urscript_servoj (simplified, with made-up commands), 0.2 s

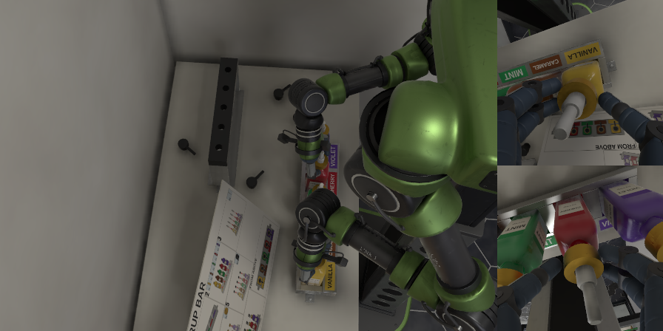R joints -38 -23 118 35 -84 133, 199 -33 189, -26 -11 -96, 3 -99 11, 40, tips 0 -28 145, 12 28 146, -12 29 147. L joints -22 -45 129 -29 -98 -82, 144 225 187, -17 -13 -98, 17 97 -16, 38, tips 0 28 145, 12 -28 147, -12 -27 146. Torso joints 837. Base. Camera 176 617 1548, 13 -39 -91, -96 -29 -1
right: servoj([-0.6692, -0.4096, 2.0626, 0.6106, -1.4657, 2.3179])
right: rq_move(175)
right: set_thumb([0.000, -0.028, 0.145])
right: set_index([0.012, 0.028, 0.146])
right: set_middle([-0.012, 0.029, 0.147])
left: servoj([-0.3788, -0.7840, 2.2579, -0.5080, -1.7089, -1.4377])
left: rq_move(177)
left: set_thumb([0.000, 0.028, 0.145])
left: set_index([0.012, -0.028, 0.147])
left: set_middle([-0.012, -0.027, 0.146])
set_torso([0.837])
set_base([0.000, 0.000, 0.0000])

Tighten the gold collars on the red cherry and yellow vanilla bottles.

right: servoj([-0.7668, -0.2941, 1.9799, 0.6386, -1.8115, 1.9142])
right: rq_move(173)
right: set_thumb([0.000, -0.029, 0.145])
right: set_index([0.012, 0.027, 0.146])
right: set_middle([-0.012, 0.028, 0.147])
left: servoj([-0.1006, -0.7472, 2.2452, -0.4089, -1.8842, -1.1473])
left: rq_move(175)
left: set_middle([-0.012, -0.028, 0.146])
set_base([0.000, 0.000, -0.0002])
